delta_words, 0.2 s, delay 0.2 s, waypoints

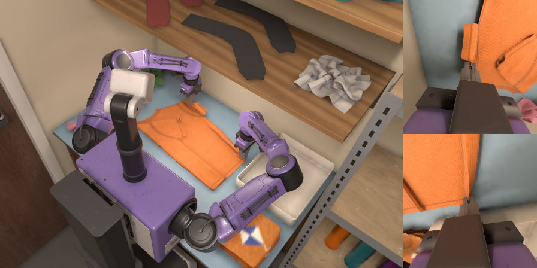R 226 1155 871, 0 100 0, 67 0 74, 4. L -4 1121 1147, 0 100 0, -64 0 -76, 4. Base. Camera 1189, 3 76 65, 100 -4 0

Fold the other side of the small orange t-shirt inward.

R left 7 up 6 near 8 tipaway 0 open 2 L left 24 up 28 near 25 tipaway 0 open 1 B500500500
